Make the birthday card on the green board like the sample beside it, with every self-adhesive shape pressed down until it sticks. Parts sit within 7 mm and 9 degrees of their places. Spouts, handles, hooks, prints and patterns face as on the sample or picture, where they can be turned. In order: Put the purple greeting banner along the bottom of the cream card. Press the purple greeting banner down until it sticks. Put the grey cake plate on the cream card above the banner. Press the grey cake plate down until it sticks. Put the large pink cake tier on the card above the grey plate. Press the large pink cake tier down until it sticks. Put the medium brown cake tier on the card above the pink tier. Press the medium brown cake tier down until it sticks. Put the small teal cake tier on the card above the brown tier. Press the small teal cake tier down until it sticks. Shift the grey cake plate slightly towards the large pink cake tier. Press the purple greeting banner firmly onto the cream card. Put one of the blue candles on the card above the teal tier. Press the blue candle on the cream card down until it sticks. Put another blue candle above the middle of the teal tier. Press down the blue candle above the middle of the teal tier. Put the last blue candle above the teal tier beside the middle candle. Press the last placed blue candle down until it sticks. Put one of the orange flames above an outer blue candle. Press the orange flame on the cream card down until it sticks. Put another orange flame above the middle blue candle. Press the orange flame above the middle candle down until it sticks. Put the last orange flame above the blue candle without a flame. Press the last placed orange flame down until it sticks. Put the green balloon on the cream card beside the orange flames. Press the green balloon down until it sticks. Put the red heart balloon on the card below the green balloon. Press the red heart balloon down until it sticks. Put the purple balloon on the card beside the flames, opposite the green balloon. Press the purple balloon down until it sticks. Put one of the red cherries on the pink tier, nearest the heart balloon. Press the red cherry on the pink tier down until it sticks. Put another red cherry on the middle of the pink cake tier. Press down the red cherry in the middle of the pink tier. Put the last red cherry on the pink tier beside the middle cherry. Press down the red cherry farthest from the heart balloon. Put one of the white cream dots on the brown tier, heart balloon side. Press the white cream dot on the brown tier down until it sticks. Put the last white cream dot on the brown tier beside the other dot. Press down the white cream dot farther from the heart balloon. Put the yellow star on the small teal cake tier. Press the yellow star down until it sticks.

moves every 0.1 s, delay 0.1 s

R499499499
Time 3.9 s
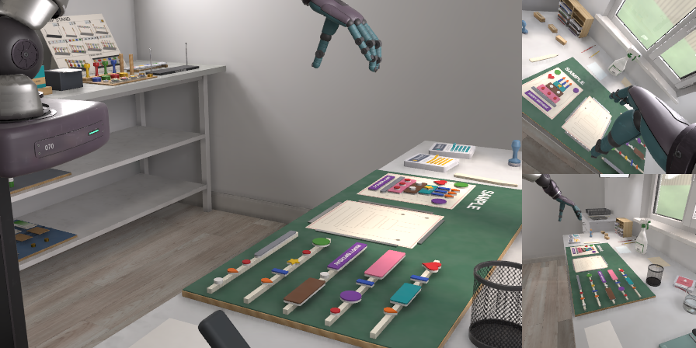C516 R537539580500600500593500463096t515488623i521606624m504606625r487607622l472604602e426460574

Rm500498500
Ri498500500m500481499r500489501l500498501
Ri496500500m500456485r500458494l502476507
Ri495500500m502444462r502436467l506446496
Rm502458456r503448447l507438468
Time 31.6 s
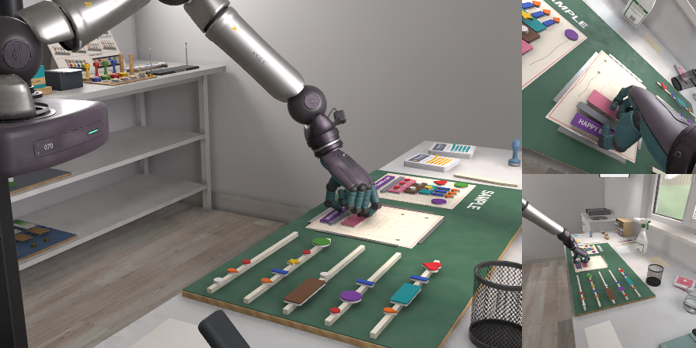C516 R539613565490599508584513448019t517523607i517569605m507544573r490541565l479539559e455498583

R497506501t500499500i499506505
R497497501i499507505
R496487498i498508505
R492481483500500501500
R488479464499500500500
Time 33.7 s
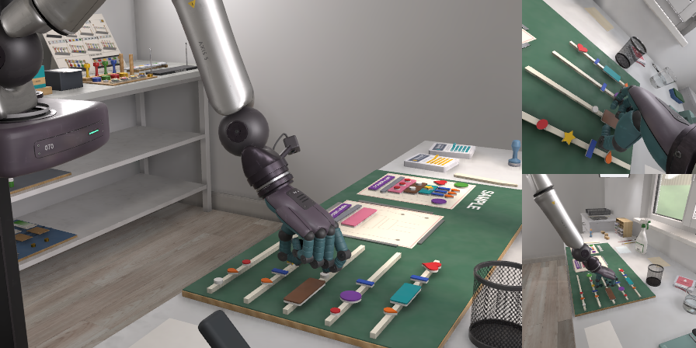C516 R514607485498600501585502448021t517522607i517572608m507544574r490541566l479539559e461475520

R494513485
R497510494
R498506498499500499500
R499502499
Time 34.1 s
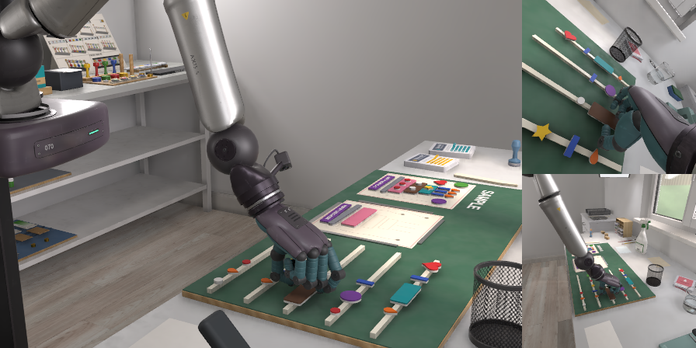C516 R512611477499600501585501448021t517522607i517572608m507544574r490541566l479539559e461478512

hold
hold
R500500500t500504500i500495500
hold
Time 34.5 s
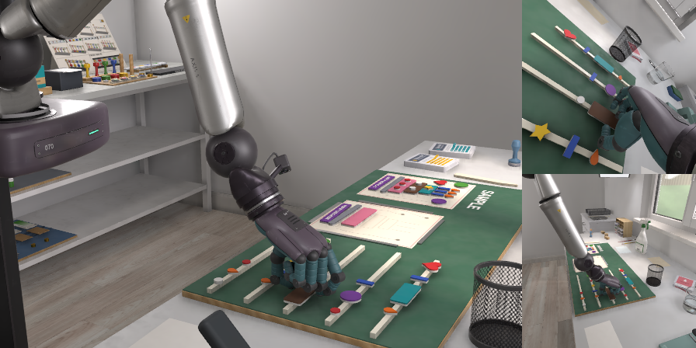C516 R512611477500600500585500448020t517522607i517571608m507544574r490541566l479539559e462479513

Rt500504500
Rt500503500i500495500
Ri500495500
Rt500497500i501495500
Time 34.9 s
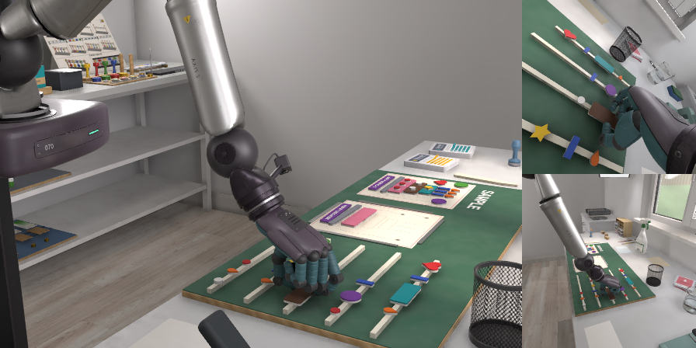C516 R512612477500600500585500448014t517526607i517566608m507544574r490541566l479539559e462479513

Rt500499499i500499499
R499500499t500502498i500497498m500500498r500500498l500500499
Rt500504499i500497498m500500497r500500497l501500497
R499498500t500504499m500500497
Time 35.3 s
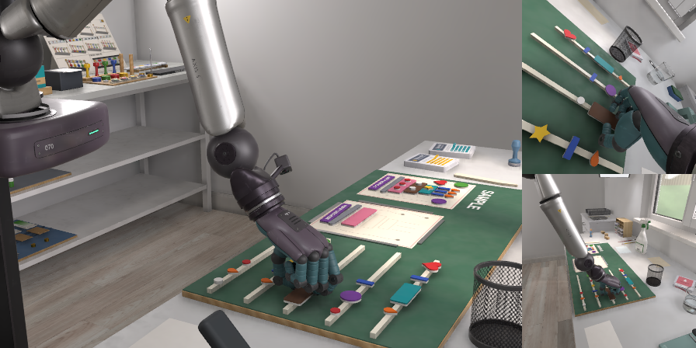C516 R512612477500600500585500448014t517526606i518565607m507544573r490541565l479539559e462479513

R500491501i501496498m500500497r500500497
R502484505i501495498m500500497r500500497l500500498
R508480518501500500500m500500497l500500498
R515482533501500501500m500500497r500500497l500501498
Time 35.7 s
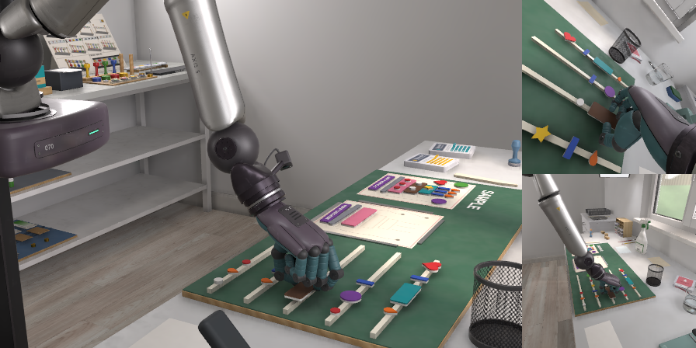C516 R512609478500600500585500448013t517527607i518565608m507544569r490540561l479539556e461477513

R523488548
R528492558501500502500m500500497r500501498l500501498
R531496564
R532497566501500502500
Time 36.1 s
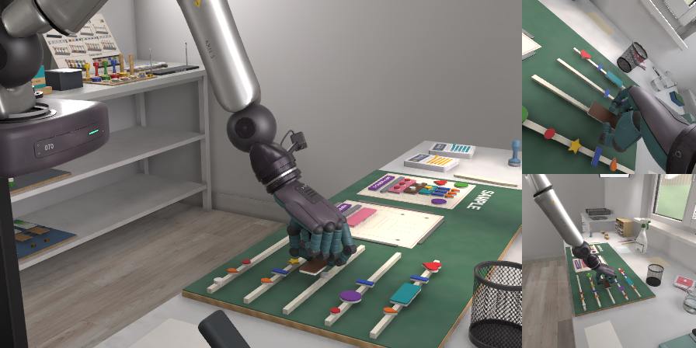C516 R521605495498600501585502448013t517527607i518565608m507544566r490541559l479540553e462476531

R532499567m500501499r499501499l500501499
R532499567501500502500
R532499567
R531499566501500501500
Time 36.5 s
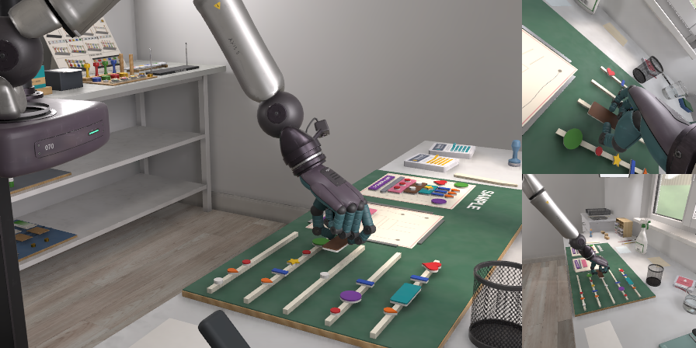C516 R530605513496600502585504448013t517527607i518565608m507545565r490542558l478541552e463479547

R531499566501500501500
R531499567501500501500
R532498567501500501500
R531499566501500501500e495529535
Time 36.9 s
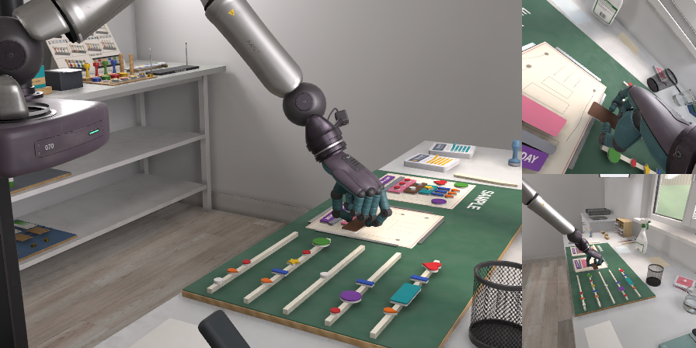C516 R540605534495600503585506448013t517527607i518565608m507545565r490542558l478541552e461487565

R528503561501500501500e498529527
R524508552501499502500e501530520
R518515538
R512519525502500501500
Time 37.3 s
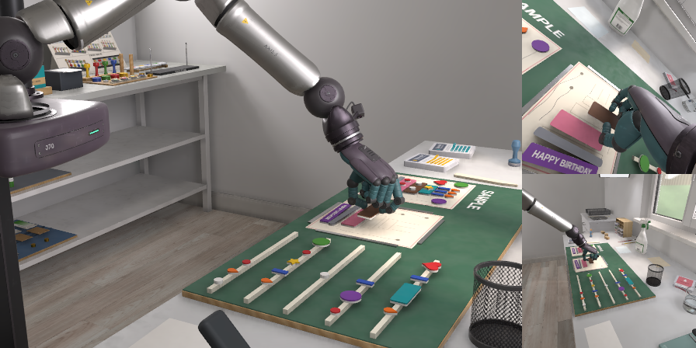C516 R549606552493600504585508448013t517527607i518565608m507545565r490542558l478541552e459496575

R505518513
R502513505501500500500
R500507501
hold
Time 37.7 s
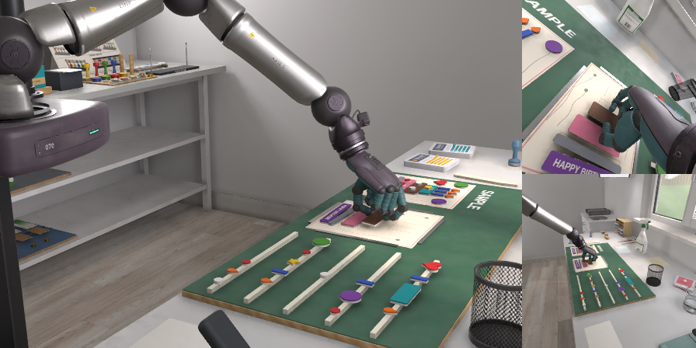C516 R551612557492600505585510448013t517527607i518565608m507545565r490542558l478541552e461503577

R499501500
hold
hold
hold
R496499500500501500500
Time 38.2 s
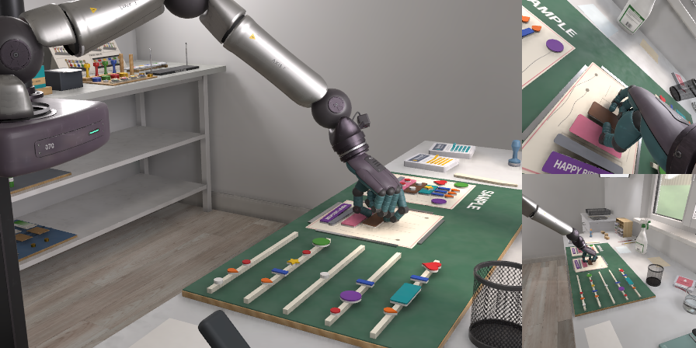C516 R551613557492600505585509448013t517527607i518565608m507545565r490542558l478541552e461504577

R494499501
hold
hold
hold
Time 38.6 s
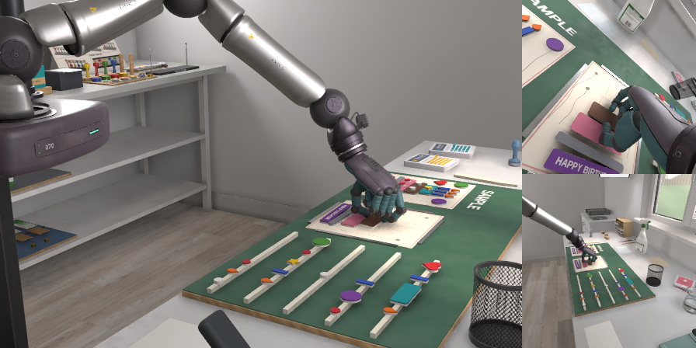C516 R550613558492600505585510448013t517527607i518565608m507545565r490542558l478541552e460503578

hold
Rt500501499i500498499
R499497499t501500500i500499500
R499495499501500501500t500498500i500502500
R498492500502500502500t499496500i500504500
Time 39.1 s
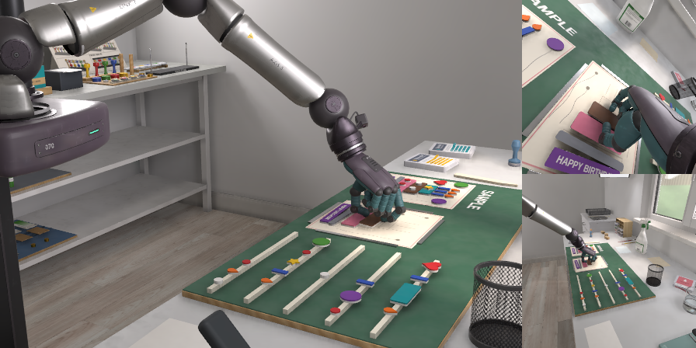C516 R550612558492600505585510448013t518527607i517565608m507545565r490542558l478541552e460503578

R489492506502500503500i500505500
R481493511503500504500t499498500m500499505r500499504l500499502
R481499512m500499507l501497503
R487504507t500501500m500499507l501498505
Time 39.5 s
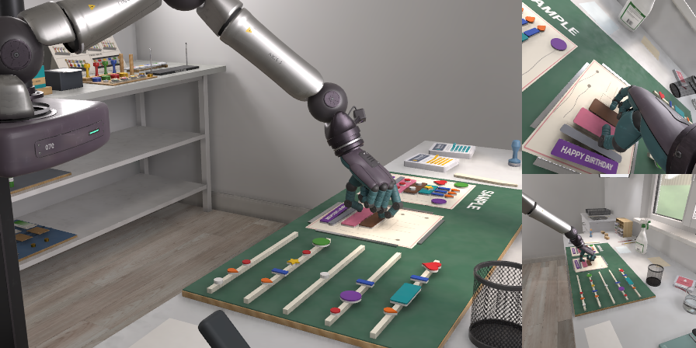C516 R546610560488599508584514448019t517523607i517570608m507544569r490541560l478540554e459499577

R494510502i499500500m500500505r500500502
R497513500r500500502l500500503
R498510500r500500502l500500503
R497509500r500500502l500500502
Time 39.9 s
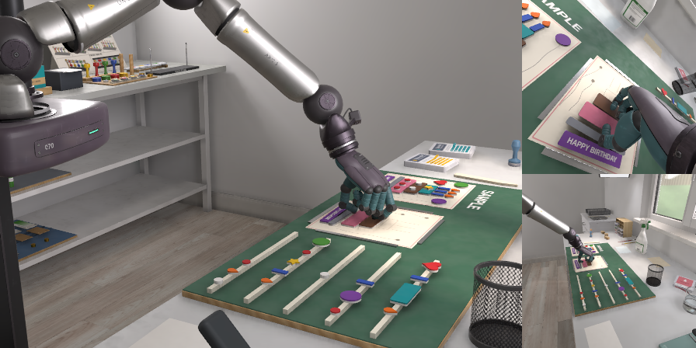C516 R545612561489599508584514448017t517524607i517569606m507544574r490541563l478539558e459500578

Rr500500502
Ri499502503
Ri499503504r500499501
hold
R496506501t500498500i499506505
R496497500i498507505
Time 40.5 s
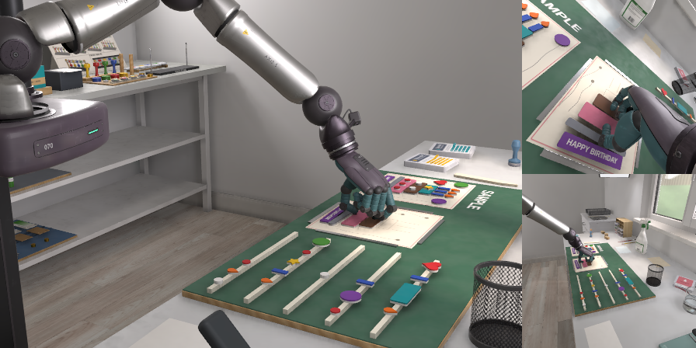C516 R546612561489599508584513448017t517524607i517568605m507544574r490540566l478539559e459501578

R496487497500500502500
R498481483i498507505
R500479465499500500500
R501483447499500498500i500499499
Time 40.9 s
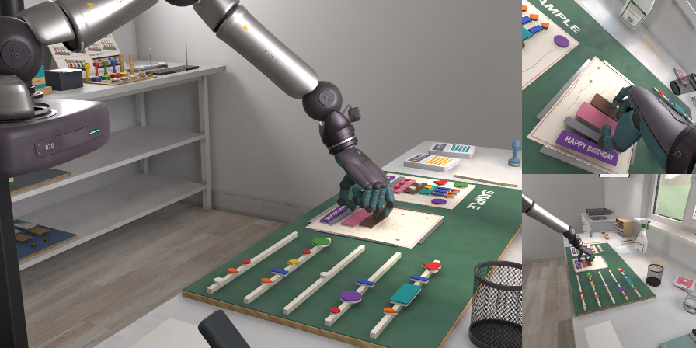C516 R545609559488599508584514448022t517522607i516575611m507544574r490540566l478539559e459498578

R501489436498500497500i501496497
R501495430
R501497427498500497500
R501499426
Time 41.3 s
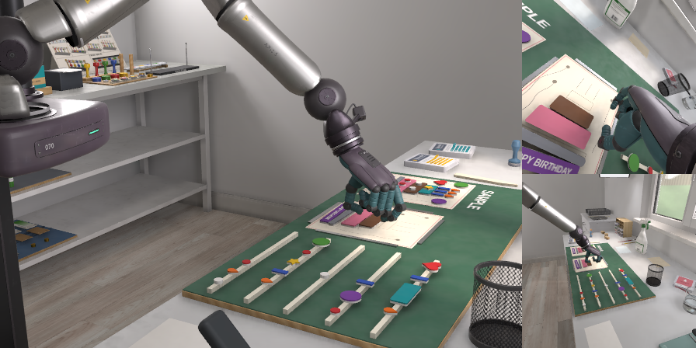C516 R546606539490599506584511447021t517522607i517572608m507544574r490540566l478539559e462492568

R501498426498500497500
R501499427498499497500
R501499427498499497500
R501499427499500497500
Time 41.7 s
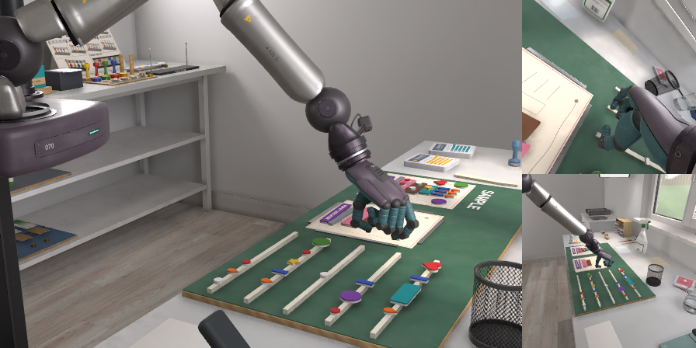C516 R547606514493600504585508448021t517522607i517572608m507544574r490540566l478539559e468489548

R501499427499500497500
R502499427499500497500
R501500428498500497500
R501502433498500497500
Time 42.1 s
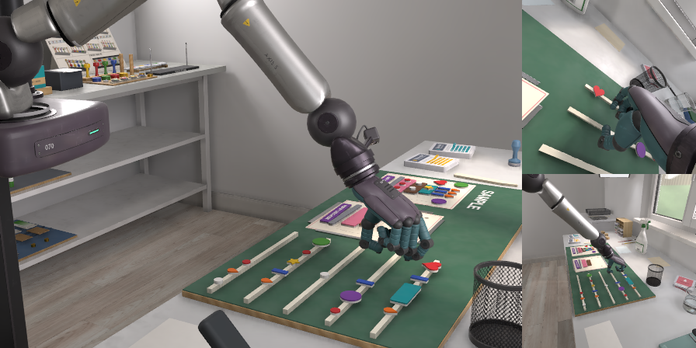C516 R548606494496600503585505448021t517522607i517572608m507544574r490540566l478539559e470489534

R500505442498500497500
R500510457498500497500
R500514472499500497500
R499514485
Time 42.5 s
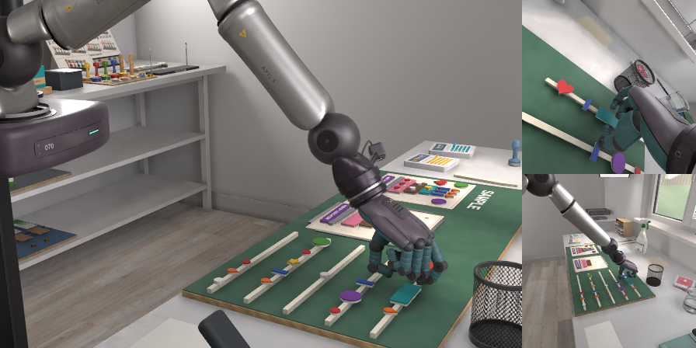C516 R548608476499600501585501448021t517522607i517572608m507544574r490540566l478539559e470491518

R499510493
hold
hold
hold
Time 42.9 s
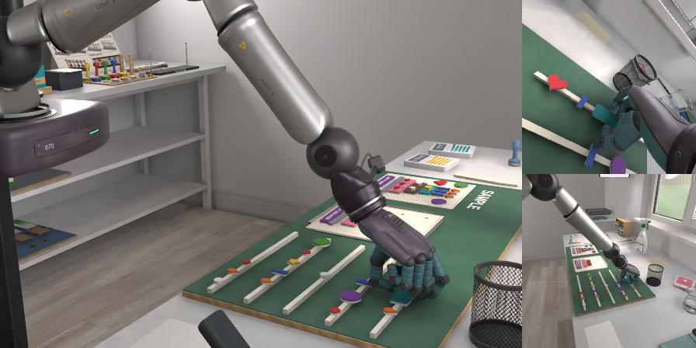C516 R548611474500600501585500448021t517522607i517572608m507544574r490540566l478539559e471494514

hold
R500499500t501504500i501494500
R501499500
Ri501494500
Rt500502500i501494500
Rt500502500i501495500
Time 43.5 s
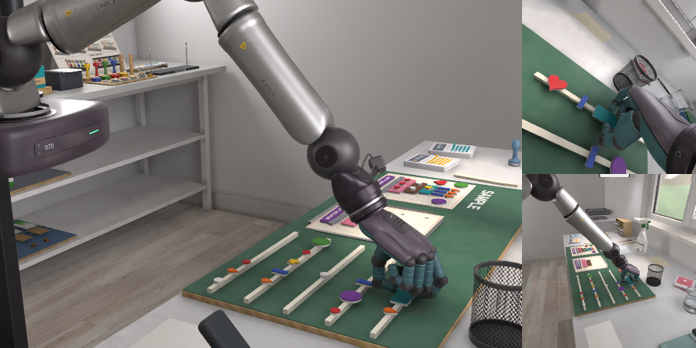C516 R549611474500600500585500448014t518526607i518566608m507544574r490540566l478539559e471494514

Rt500502500i500495500
Rt500500499i500498499
Rt500502498i501496497m500500499r500500499l501501499
Rt500503498i501496497m500500497r500500497l501500497
R499498500t500504499i501494498
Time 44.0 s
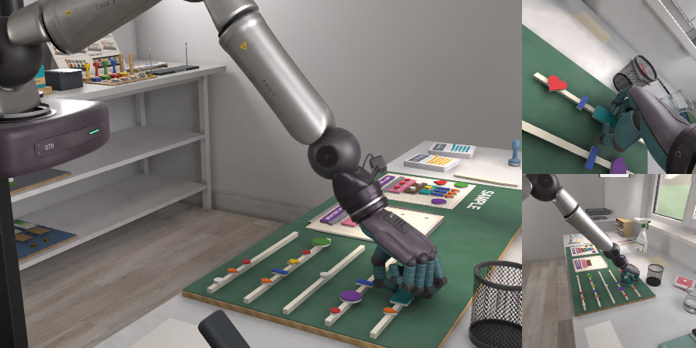C516 R549611474500600501585500448012t518527606i518563608m507544573r490540564l479539558e471495514

R499491501m500500497r500500497l501500497
R500484506m500500497r500500497l501500498
R501480520i501494497m500500497l500500498
R503482537500500501500m500500497r500500497l500500498
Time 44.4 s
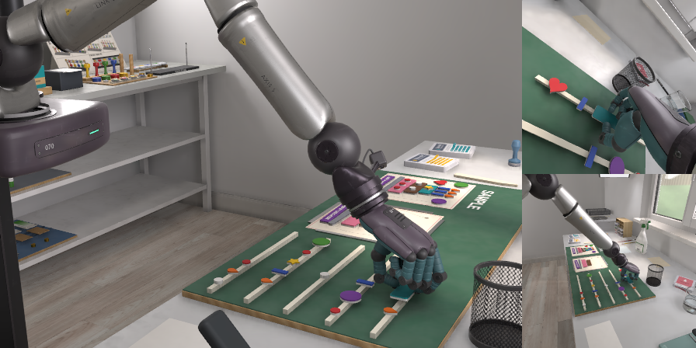C516 R549609475500600500585500448012t518527608i518563609m507544569r490540561l479539555e470493515

R505488555501500502500
R507492566t500504497m500500497r500501498l500501498
R507496572501500502500
R508497575501500502500
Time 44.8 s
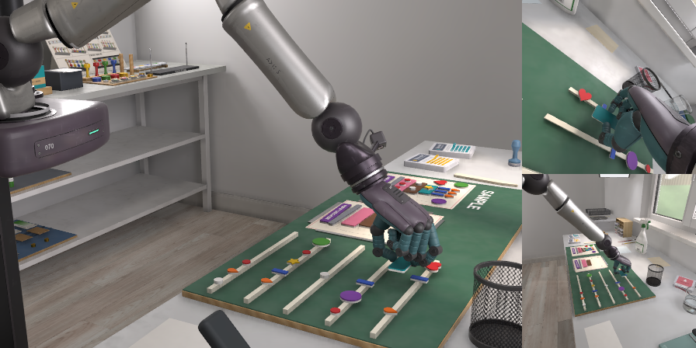C516 R551605491499600501585502448011t518527608i518563609m507544566r490540559l479540553e470490528

R508499575501500502500m500501499r500501499l500501499
R508499576501500502500
R507499576501500502500
R507499576502500502500
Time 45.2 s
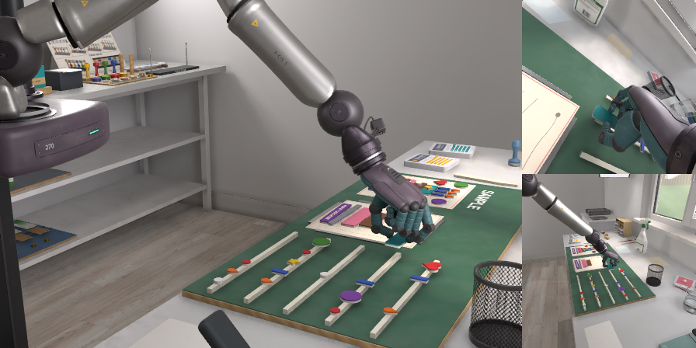C516 R553605515496600502585504448012t518527607i518564609m507545564r490541558l478541552e469492547

R507499576502500502500
R507500574502500502500
R507503569501500502500
R506508560501500502500
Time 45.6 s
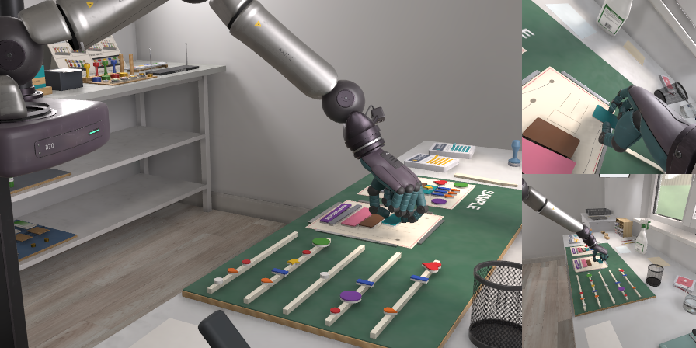C516 R556605538494600504585507448012t518527607i518564609m507545564r490541558l478541552e466496563

R504514544501500502500
R502519528
R500518514
R500514506
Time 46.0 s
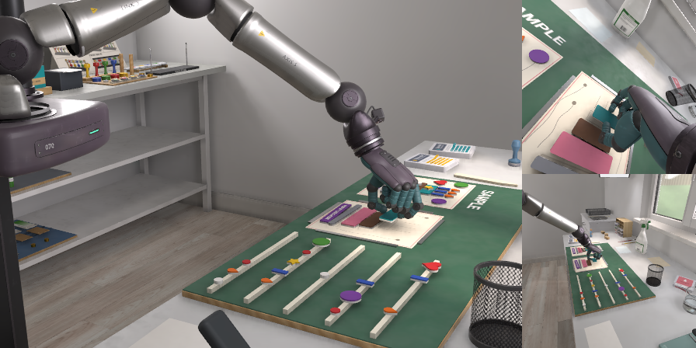C516 R557610553492600505585510448012t518527607i518564609m507545564r490541558l478541552e465505572

hold
hold
hold
hold
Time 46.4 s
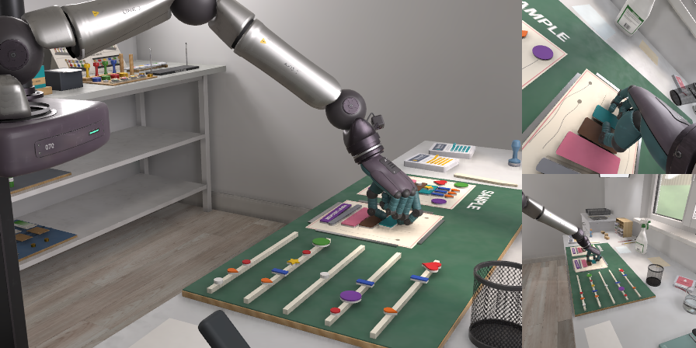C516 R558613553492600505585510448012t518527607i518564609m507545564r490541558l478541552e465507572

R496499500
R495499500
R494499501
hold
